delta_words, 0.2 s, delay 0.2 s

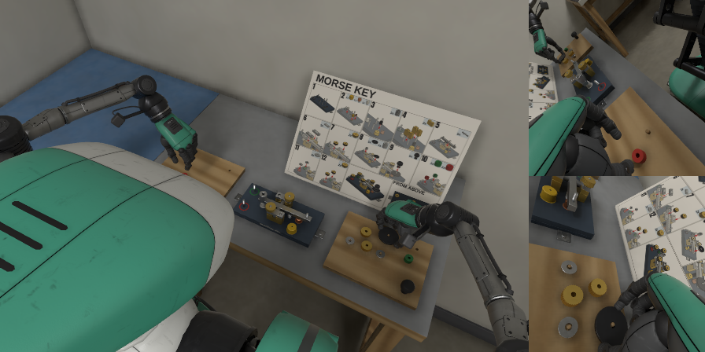R 317 816 495, 0 100 0, -50 0 87, 28, tips 15 17 124, 15 76 125, 6 44 65, -10 41 57, -21 40 52. L -223 770 692, 0 100 0, -80 0 60, 17, tips 16 -25 125, 15 -69 125, 7 -44 74, -10 -40 66, -21 -39 59. Base. Camera 849, 0 77 64, 100 -1 0

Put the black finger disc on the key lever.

R up 9 close 15t500508499i501491498m500501498r500500499l500501499 L right 0 open 1t500499500i500501500m500500500r500500499l500500500 B500500500
